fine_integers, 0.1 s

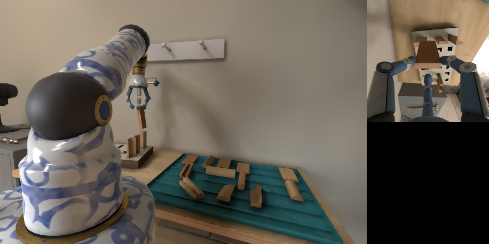R 601 254 250, -5 1 -100, -93 35 5, 48, tips 0 -35 147, 30 18 147, -22 13 145. Base. Camera -145 -261 314, 93 35 -15, 35 -93 3
60058,25419,25017,17684,-25535,-589,4823,0,-3506,14653,3034,1820,14677,-2227,1322,14461,0,0,0

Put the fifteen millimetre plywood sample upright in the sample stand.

60585,30024,21857,19083,-25419,-2149,3358,0,-2897,14524,2300,967,14407,-2204,1300,14450,-15,3,-2
